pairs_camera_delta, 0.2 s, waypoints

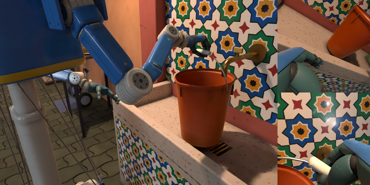R 305 -177 1017, 55 66 51, 77 -64 0, 0, tips 14 39 122, 21 50 124, 5 47 123. L -156 37 1137, 49 58 -65, -73 -14 -67, 96, tips 15 12 123, 21 -106 124, 4 -106 125. Base. Camera 1393, -5 -92 -39

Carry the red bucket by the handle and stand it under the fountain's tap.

R: position x=+24 y=+13 z=-35 rotation rx=-0.2 ry=-1.2 rz=-0.4 thumb thumb_x=+4 thumb_y=+24 thumb_z=-10 index index_x=-2 index_y=-25 index_z=-14 middle middle_x=+0 middle_y=-4 middle_z=-3 | L: position x=-1 y=+0 z=+1 rotation rx=+0.3 ry=-0.1 rz=-0.8 | base forward=+0 left=+0 turn_left=+0.0
